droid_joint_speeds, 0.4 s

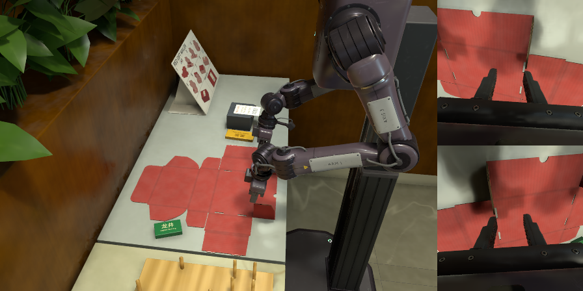R joints -34 0 -12 107 -11 -62 19, 276 -82 104, 15 24 -96, -3 97 24, 42. L joints -33 5 -5 107 -29 -60 33, 278 123 104, 15 -24 -96, 5 97 -24, 42. Torso joints 902. Base. Camera 240 1082 1027, 13 -79 -60, -99 -15 -2

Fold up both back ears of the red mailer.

[0.63, -0.11, 0.30, -0.46, -0.17, -0.37, -0.04, 0.62, 0.66, -0.11, 0.26, -0.51, -0.25, -0.37, 0.00, 0.62, 0.000, 0.000, 0.000, 0.000]
